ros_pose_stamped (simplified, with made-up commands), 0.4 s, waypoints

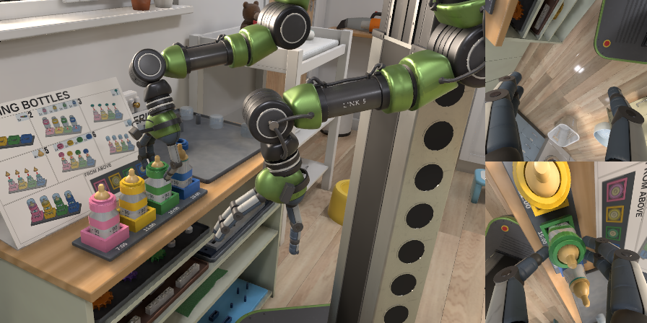R 431 -104 113, 12 -15 -98, 63 -75 19, 46, tips 0 -32 145, 12 32 147, -12 31 147. L 258 219 119, 30 0 -95, -95 0 -30, 126, tips 0 75 145, 12 -74 147, -12 -74 147. Base. Camera 429 911 592, -18 -89 -41, -98 17 5
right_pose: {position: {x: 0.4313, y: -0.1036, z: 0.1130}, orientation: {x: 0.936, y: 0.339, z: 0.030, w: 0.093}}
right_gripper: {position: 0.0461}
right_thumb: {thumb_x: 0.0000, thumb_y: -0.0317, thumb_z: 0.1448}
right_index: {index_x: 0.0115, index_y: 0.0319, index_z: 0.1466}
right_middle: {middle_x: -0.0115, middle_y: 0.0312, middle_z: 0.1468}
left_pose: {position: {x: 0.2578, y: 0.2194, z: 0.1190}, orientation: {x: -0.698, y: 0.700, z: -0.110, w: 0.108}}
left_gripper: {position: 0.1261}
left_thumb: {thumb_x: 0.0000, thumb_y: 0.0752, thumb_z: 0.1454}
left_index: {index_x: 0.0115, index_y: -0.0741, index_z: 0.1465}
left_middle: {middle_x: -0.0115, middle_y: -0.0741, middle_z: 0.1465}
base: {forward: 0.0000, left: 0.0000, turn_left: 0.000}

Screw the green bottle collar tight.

right_pose: {position: {x: 0.4333, y: -0.1040, z: 0.1130}, orientation: {x: 0.986, y: -0.131, z: -0.013, w: 0.097}}
right_gripper: {position: 0.0312}
right_thumb: {thumb_x: 0.0000, thumb_y: -0.0189, thumb_z: 0.1421}
right_index: {index_x: 0.0115, index_y: 0.0209, index_z: 0.1446}
right_middle: {middle_x: -0.0115, middle_y: 0.0200, middle_z: 0.1447}
left_pose: {position: {x: 0.2580, y: 0.2192, z: 0.1190}, orientation: {x: -0.698, y: 0.700, z: -0.110, w: 0.108}}
base: {forward: 0.0003, left: -0.0001, turn_left: 0.000}
